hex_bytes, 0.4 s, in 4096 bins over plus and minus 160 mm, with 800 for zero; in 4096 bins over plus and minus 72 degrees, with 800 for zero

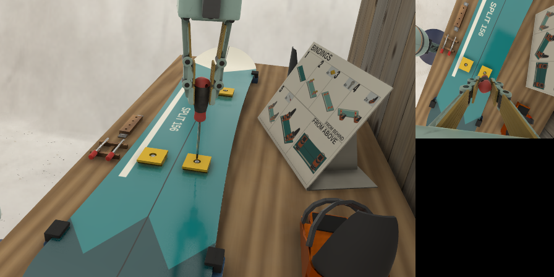R 7 289 786, -1 100 3, 99 0 11, 32. Base. Camera 483, 3 46 89, 100 -7 0

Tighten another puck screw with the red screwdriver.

80582185481A7FF569DDB800800800
